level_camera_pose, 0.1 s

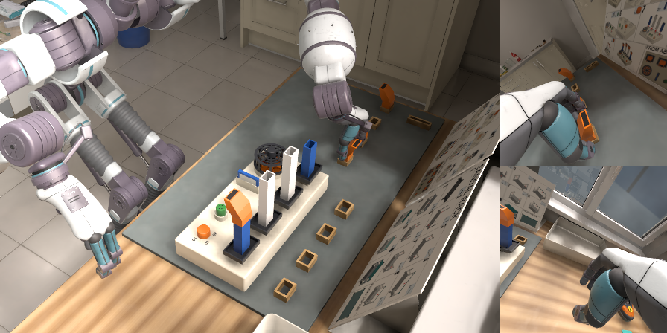R -279 842 665, -1 100 0, 67 0 -75, 45, tips 22 26 153, 30 90 155, 6 91 155. L 288 1006 1173, 0 100 0, -55 0 -84, 55, tips 22 -20 153, 34 -96 155, 9 -95 154. Base. Camera 1077, 1 68 73, 100 -1 0
R430710416499600500567500425045t500500500i500500500m500500500 L572751543500600500445500416055t500500500i500500500m500500500 B500500500

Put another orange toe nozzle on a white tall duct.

L572751543500600500445500416050t500496501i500504500m500503501
